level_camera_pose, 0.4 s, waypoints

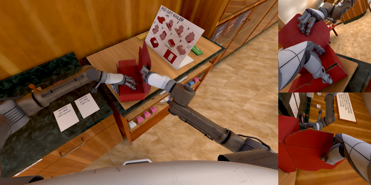R 40 505 472, -29 29 91, -89 -43 -15, 0, tips 17 43 134, 25 53 134, 4 60 136, -11 66 131. L -85 632 443, 31 95 5, -94 31 -14, 100, tips 9 5 134, 26 -111 135, 7 -111 135, -14 -109 131. Base. Head -6 56. Camera 713, 0 83 56, 100 0 0
R510626368471529591411457485000t500500500i500500500m500500500r500500500 L479658361531595505406531486100t500500500i500500500m500500500r500500500 B500500500 E500500

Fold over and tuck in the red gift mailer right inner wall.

R510629368471531591411456487000t507543474i494480489m501485492r500496499 L474660361512599498411510456098t500502499i499503501m500503500r502500500
